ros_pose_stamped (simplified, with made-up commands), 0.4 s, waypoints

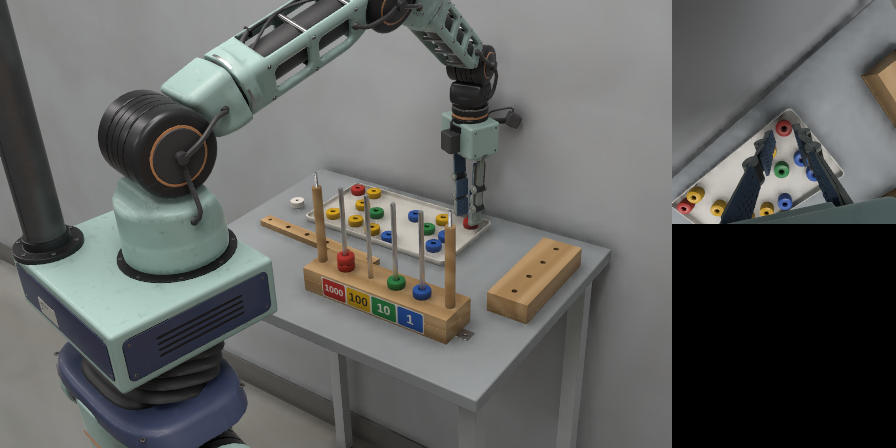R 659 67 43, -1 1 -100, -25 -97 0, 33. Base. Camera -379 -819 781, 55 68 -49, 75 -66 -7
pose: {position: {x: 0.6593, y: 0.0670, z: 0.0429}, orientation: {x: -0.992, y: 0.126, z: 0.003, w: 0.003}}
gripper: {position: 0.0331}
base: {forward: 0.0000, left: 0.0000, turn_left: 0.000}

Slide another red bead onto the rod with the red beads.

pose: {position: {x: 0.6589, y: 0.0655, z: 0.0311}, orientation: {x: -0.991, y: 0.131, z: 0.003, w: 0.003}}
base: {forward: -0.0001, left: -0.0002, turn_left: 0.000}
